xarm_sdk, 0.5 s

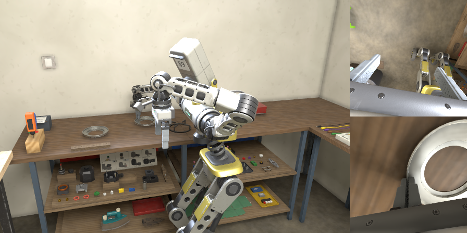R 269 -731 24, 0 0 -100, -61 79 0, 3. L 321 346 344, 0 0 -100, 0 -100 0, 110. Base. Camera 518 1285 789, -24 -90 -35, -97 25 1
right.set_servo_cartesian([269.5, -731.3, 24.2, 180.0, 0.1, -142.2])
right.set_gripper_position(20)
left.set_servo_cartesian([320.9, 345.9, 344.1, -180.0, 0.0, 0.1])
left.set_gripper_position(850)
base.move(0.0, 0.0, 0.0)

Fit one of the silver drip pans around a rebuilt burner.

right.set_servo_cartesian([210.8, -732.0, 63.3, 180.2, -0.1, -133.0])
right.set_gripper_position(0)
base.move(-0.2, 0.0, 0.0)
